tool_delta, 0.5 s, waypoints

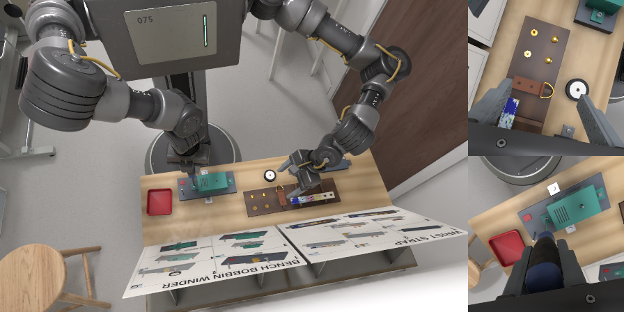R -86 832 360, -1 100 0, 100 1 -4, 29. L 215 907 352, -41 91 -11, -26 0 97, 82. Base. Camera 1002, 5 90 44, 100 -5 0

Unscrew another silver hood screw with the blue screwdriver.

R500499493499500541473 L500500500 B500500500
